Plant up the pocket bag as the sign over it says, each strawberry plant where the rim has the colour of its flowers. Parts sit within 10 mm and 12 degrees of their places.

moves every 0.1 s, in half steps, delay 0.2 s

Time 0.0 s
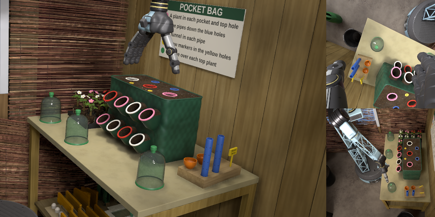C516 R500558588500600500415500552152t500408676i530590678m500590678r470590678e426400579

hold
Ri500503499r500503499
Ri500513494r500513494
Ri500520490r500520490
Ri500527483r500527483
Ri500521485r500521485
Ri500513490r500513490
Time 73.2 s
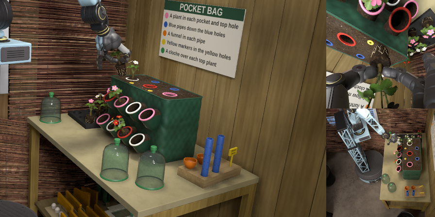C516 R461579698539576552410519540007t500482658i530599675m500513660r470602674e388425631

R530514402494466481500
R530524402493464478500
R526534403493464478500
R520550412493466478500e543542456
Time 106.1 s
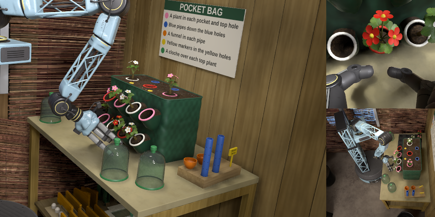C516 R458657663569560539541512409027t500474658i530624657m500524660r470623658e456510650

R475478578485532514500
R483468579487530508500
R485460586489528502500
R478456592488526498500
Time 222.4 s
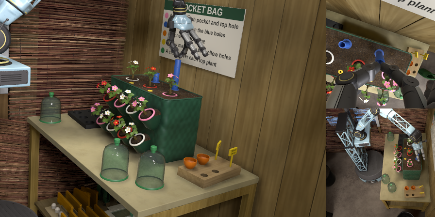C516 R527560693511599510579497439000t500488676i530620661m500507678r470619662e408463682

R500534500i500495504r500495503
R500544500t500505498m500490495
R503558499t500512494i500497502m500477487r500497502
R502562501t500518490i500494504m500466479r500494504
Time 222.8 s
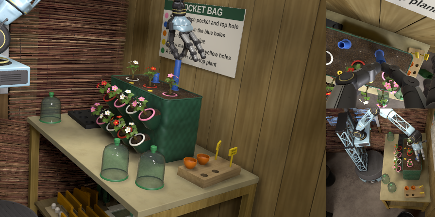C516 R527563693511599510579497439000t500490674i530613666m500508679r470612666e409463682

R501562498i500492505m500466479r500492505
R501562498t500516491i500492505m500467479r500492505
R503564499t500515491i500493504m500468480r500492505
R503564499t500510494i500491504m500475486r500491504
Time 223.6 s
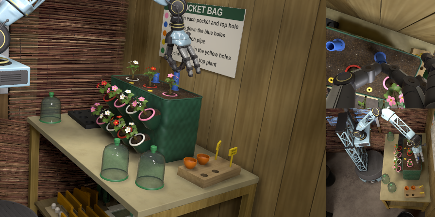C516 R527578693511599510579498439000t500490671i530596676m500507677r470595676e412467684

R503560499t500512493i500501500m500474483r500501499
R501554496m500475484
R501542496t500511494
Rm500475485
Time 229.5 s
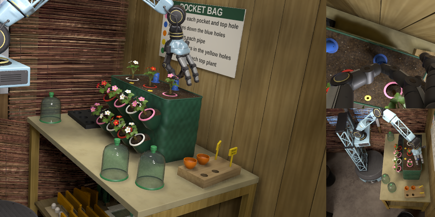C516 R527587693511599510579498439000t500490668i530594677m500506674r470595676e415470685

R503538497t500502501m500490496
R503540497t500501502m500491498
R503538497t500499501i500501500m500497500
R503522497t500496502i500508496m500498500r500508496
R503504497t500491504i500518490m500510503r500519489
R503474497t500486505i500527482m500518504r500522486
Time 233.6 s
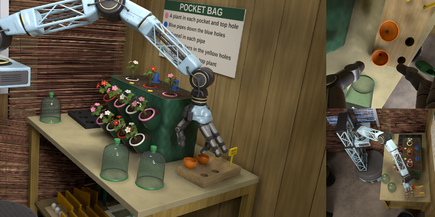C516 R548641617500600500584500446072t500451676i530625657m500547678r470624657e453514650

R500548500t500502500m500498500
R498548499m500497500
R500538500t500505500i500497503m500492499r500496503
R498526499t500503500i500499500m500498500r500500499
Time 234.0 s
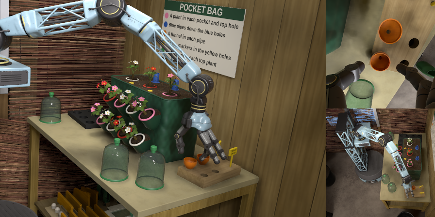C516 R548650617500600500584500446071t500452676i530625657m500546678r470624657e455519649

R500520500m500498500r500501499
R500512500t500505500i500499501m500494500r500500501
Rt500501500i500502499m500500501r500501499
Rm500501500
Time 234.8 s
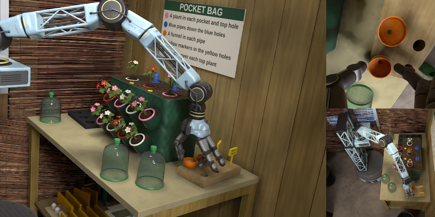C516 R548655617500600500584500446060t500457676i530624657m500540678r470619662e456523649

Rt500505500m500495500
Rt500501500m500499500
Rt500503500i500499500m500495499r500505496
Rt500506499i500496503m500490498r500501499
Rt500507498i500492506m500487497r500496503
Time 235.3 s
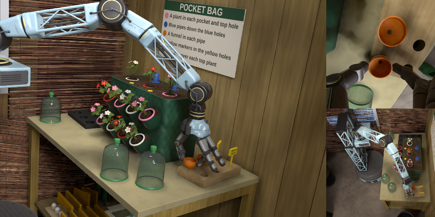C516 R548655617500600500584500446051t500461676i530624658m500536678r470619662e456523649

Rt500507498i500493506r500492506
Rt500509498i500495504m500487497r500494505
Ri500497502r500497502
Ri500497502r500499501
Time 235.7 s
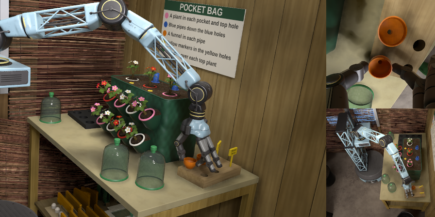C516 R548655617500600500584500446049t500462676i530612668m500534678r470611668e456523649

R500496500
R500482500i500498501r500497502
R500466500
R501442504i500497502r500499501
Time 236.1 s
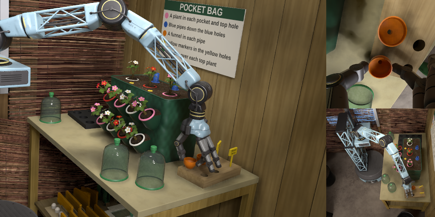C516 R548655617500600500584500446049t500462676i530609670m500534678r470609670e456523649

R502424511i500496502r500499500
R505402527r500501500
R508386543500502500500e475442534
R509376554i500496502e473442539
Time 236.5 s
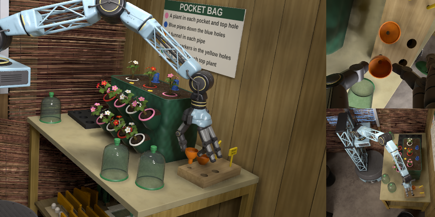C516 R549642618500600500584500446049t500462676i530604672m500534678r470605672e454516650

R509376560499502502500i500496502r500499500
R508378562499504502500i500496502r500496502
R507380566
R503382571500502500500i500497501r500495503
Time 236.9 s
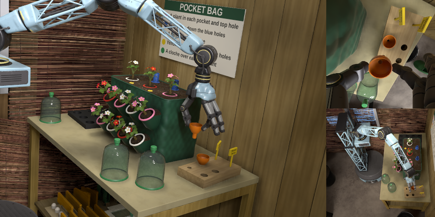C516 R550618629500600500583500444049t500462676i530600674m500534678r470606671e448504657

R497386575499502502500
R491394586501504503500i500497501r500496502
R484402594
R471414600500504500500
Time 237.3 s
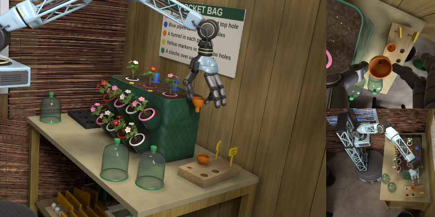C516 R551594644500600499582500442049t500462676i530597676m500534678r470601674e442494664

R460426607i500499500r500498500
R446444612
R437456613501502503500r500497501
R429466611
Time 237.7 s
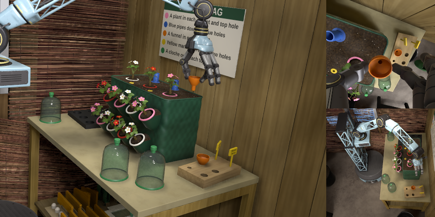C516 R545577665500600499580499440049t500462676i530595676m500534678r470597675e433484673

R424470609e432452555
R419478609
R419484611500502500500
R417490609
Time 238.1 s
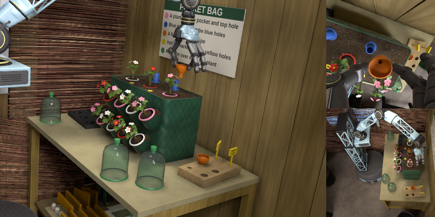C516 R530570687500600500580500440049t500462676i530595676m500534678r470595676e420474684

R420492606
R428494596
R441498579
R457500555
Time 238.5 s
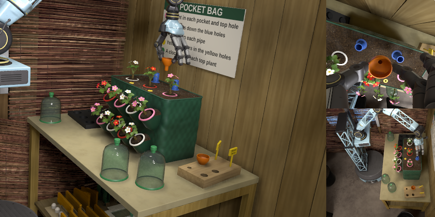C516 R514568710500600499579499439049t500462676i530595676m500534678r470595676e406466693

R473500535
R488498517
hold
hold
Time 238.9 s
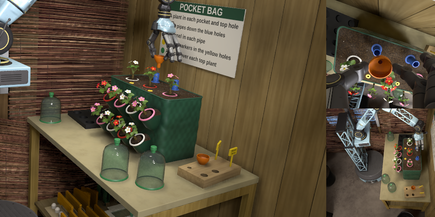C516 R506568720500600499579499439049t500462676i530595676m500534678r470595676e399463697

hold
hold
R498506506
R497512509
R495516513
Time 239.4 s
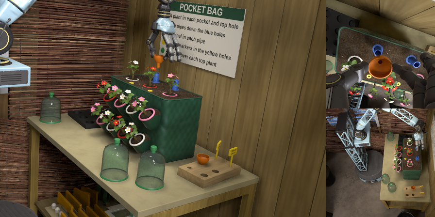C516 R506568720500600500579500439049t500462676i530595676m500534678r470595676e399463697

R497514509498500499500
R498514506
R499514502
R500514500
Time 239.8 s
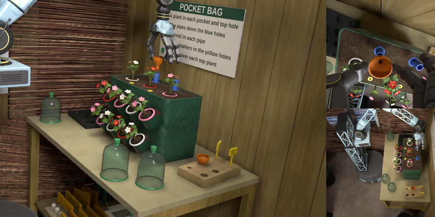C516 R505571723500600499579499439049t500462676i530595676m500534678r470595676e399464699

R501514498
R498514499
R498514499
R500516500
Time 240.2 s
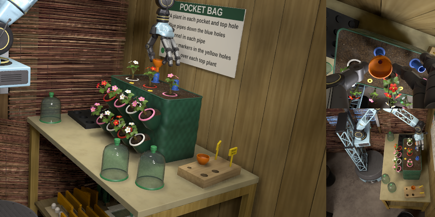C516 R506574723500600499579499439049t500462676i530595676m500534678r470595676e399464699

R500522500501500498500
R500524500
R500522500
R501516498
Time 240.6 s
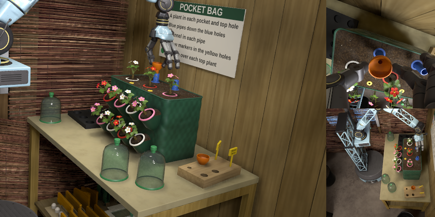C516 R505578723501600499579499439049t500462676i530595676m500534678r470595676e400465700

R501512498
hold
hold
hold
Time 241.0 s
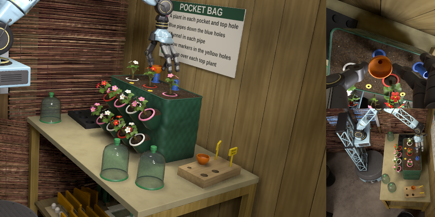C516 R505581723501600499579499439049t500462676i530595676m500534678r470595676e401466701

Rt500504500m500493499
Rt500499500m500499500
R500500500m500501500
hold
Rt500499500m500501500
Ri500502499m500501500r500502499
Rt500495500m500505500
Rt500496500m500504500
Rt500497500i500511494r500511494
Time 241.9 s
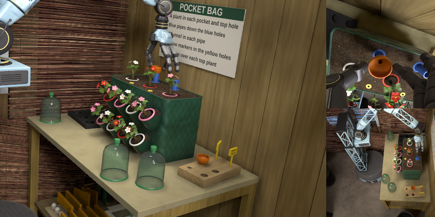C516 R505581723501600499579499439054t500460676i530595676m500537678r470596676e401466701

Rt500499500i500519489r500517490
R500492500t500498500i500517490m500503500r500516490
R500476500t500494500i500512492m500506500r500514491
R501460498i500509493r500510493
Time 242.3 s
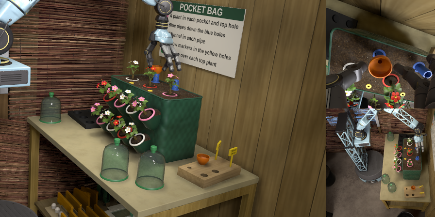C516 R505581723501600499579499439060t500457676i530609668m500540678r470609669e401466701

R505452493t500496500i500508494r500509493
R517460476499502502500
R536476453i500504497m500501500r500504497
R556494426500504500500
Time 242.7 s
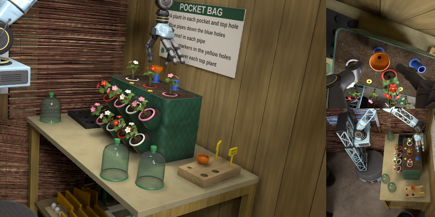C516 R506575722501600499579499439070t500452676i530620660m500545678r470621660e399464699

R571506406502504501500i500502499r500501499
R578516394502504501500
R581522391500506500500
R580528392
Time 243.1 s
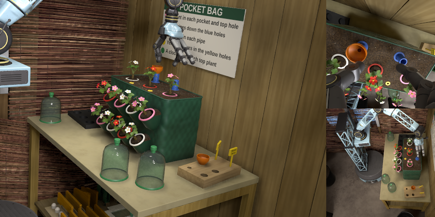C516 R515572709500600499578499437071t500452676i530624657m500546678r470624657e406467694

R580528394501506498500e570548465
R580530392
R578530392500504500500
R576532393500504500500
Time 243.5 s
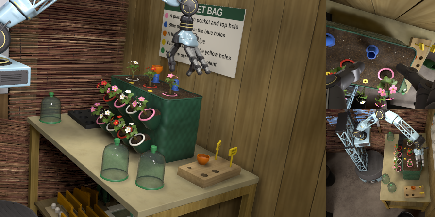C516 R531577687500600499576500434071t500452676i530625657m500546678r470625657e421475686

R574538392501506498500
R570544391501506498500
R565552394
R559568404499504497500
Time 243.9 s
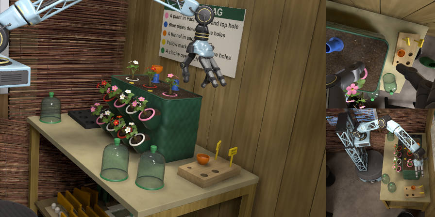C516 R549585662499600500573500432071t500452676i530625657m500546678r470625657e435488675

R546586419499506497500
R532604433501506498500
R521618446501504498500
R515626457501504498500
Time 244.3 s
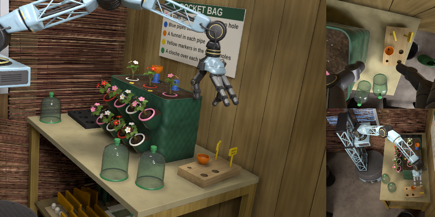C516 R559600643499600500571500429071t500452676i530625657m500546678r470625657e447503663

R510630465500504500500
R506620470498504499500
R505606474499504497500e521562495
R502580484
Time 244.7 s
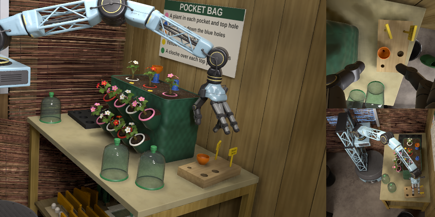C516 R562625634498600500569501427071t500452676i530625657m500546678r470625657e455519657

R501556490501502498500
R503530492
hold
R498500499
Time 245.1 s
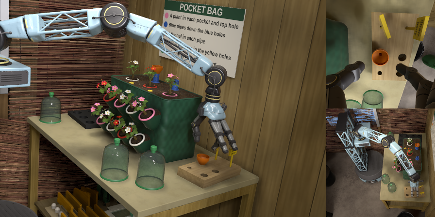C516 R563641630499600500567501426071t500452676i530625657m500546678r470625657e458530655

hold
hold
hold
R499510502
R499524502
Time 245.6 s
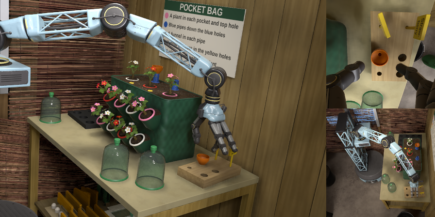C516 R563641630500600500567500426071t500452676i530625657m500546678r470625657e458530655

R499540502
R497548501t500502500m500499500
R497546501t500503500i500498501m500495499r500498501
R499538502t500501500i500499500m500498500r500500501
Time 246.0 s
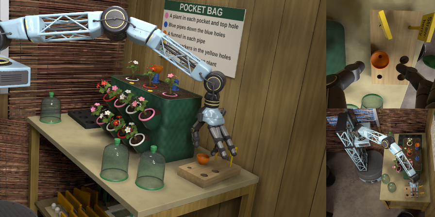C516 R563647630499600500567500426071t500452676i530625657m500546678r470625657e459533654

R500528500t500501500i500501499
R500520500t500504500i500500501m500495500r500499501
R500510500t500501500i500501500m500499500r500501500
R500504500t500502500m500497500
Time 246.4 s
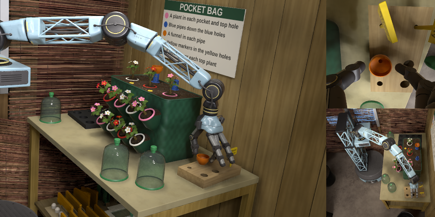C516 R563654630499600500567500426067t500453676i530624657m500544678r470624657e460538654

Rm500501500
Rt500504500m500497500
Rt500505500m500495500
Rt500505500
Rt500505500m500495500
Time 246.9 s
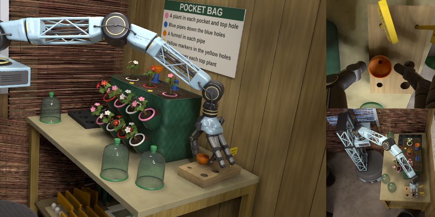C516 R563655630500600500567500426062t500455676i530624658m500541678r470625657e460539654

Rt500505500m500495500
Rt500505500m500495500
Rt500501500m500498500
Rt500503499i500499501m500494498r500497502
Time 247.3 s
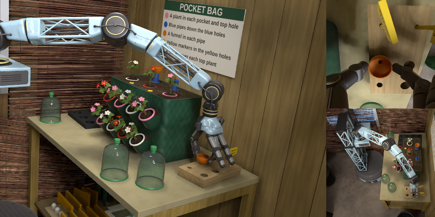C516 R563655630500600500567500426050t500462676i530624658m500535678r470625657e460539654

Rt500506498i500495504m500489497r500493506
Rt500508498i500491507m500488497r500493506
Rt500509498i500492506m500488497r500492506
Ri500492506r500492506
Ri500492505r500492506
